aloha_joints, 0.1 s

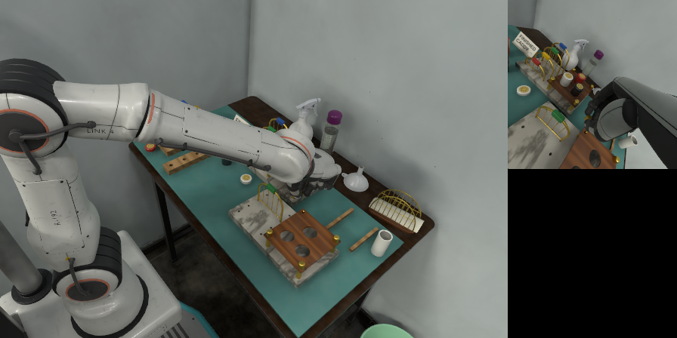R joints 24 -3 122 35 39 -77, 571 -107 147, 8 4 -100, 98 18 9, 5, tips 22 55 175, 33 84 178, 9 79 176, -14 61 79, -31 59 72. Torso joints 362. Base. Camera 44 -465 808, 51 52 -69, 75 -66 5
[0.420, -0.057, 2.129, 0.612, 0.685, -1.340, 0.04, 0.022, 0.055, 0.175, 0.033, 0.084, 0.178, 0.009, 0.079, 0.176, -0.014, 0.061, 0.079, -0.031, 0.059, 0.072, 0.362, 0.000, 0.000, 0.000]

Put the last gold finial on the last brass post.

[0.460, -0.054, 2.153, 0.633, 0.642, -1.349, 0.00, 0.025, 0.062, 0.173, 0.032, 0.077, 0.175, 0.009, 0.079, 0.175, -0.014, 0.062, 0.079, -0.030, 0.059, 0.073, 0.362, 0.000, 0.000, 0.000]
